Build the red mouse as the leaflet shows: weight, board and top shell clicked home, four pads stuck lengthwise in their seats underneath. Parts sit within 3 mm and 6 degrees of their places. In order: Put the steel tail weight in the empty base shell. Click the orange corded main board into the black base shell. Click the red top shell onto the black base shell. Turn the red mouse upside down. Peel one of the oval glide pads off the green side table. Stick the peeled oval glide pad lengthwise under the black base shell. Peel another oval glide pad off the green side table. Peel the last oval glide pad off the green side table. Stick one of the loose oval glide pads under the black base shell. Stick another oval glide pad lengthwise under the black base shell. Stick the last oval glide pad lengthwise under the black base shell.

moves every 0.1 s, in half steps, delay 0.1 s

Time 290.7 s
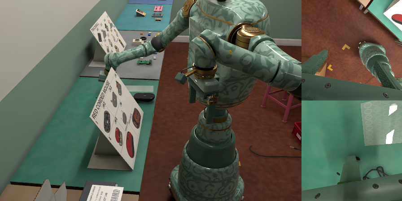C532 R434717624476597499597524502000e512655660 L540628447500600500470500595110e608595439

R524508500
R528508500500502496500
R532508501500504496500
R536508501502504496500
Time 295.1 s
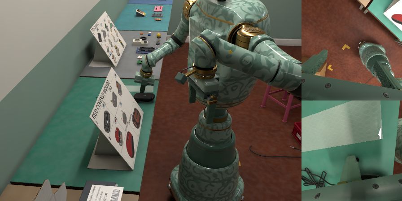C532 R487718622480598500598520498000e541656681 L540628447500600500470500595110e608595439

R536508499500474496500
R536508499500468494500
R534508501502464496500
R530508501502462496500
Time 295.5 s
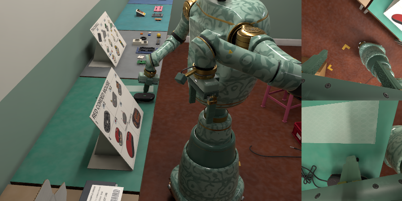C532 R492718621480598496596521516000e542653685 L540628447500600500470500595110e608595439

R528508502500460494500
R528508504500462496500
R528508506502468496500
R525508508502480496500
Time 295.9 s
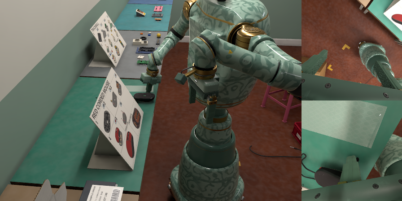C532 R496718621481598491588521542000e541648689 L540628447500600500470500595110e608595439

R521508510
R517508507
hold
hold
